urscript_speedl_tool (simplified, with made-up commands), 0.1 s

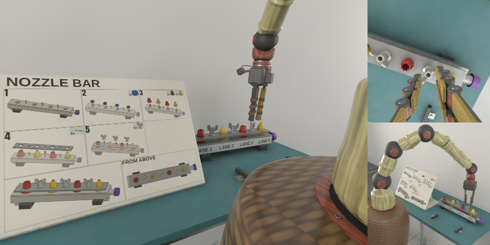R 286 147 749, 0 100 0, 65 0 76, 25. Base. Camera 289, 1 25 97, 100 -6 0

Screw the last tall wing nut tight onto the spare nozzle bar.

speedl(in_tool([0.002, -0.005, -0.007, 0.01, 0.02, -1.92]), a=5)
rq_move(206)
set_base([0.000, 0.000, 0.00])
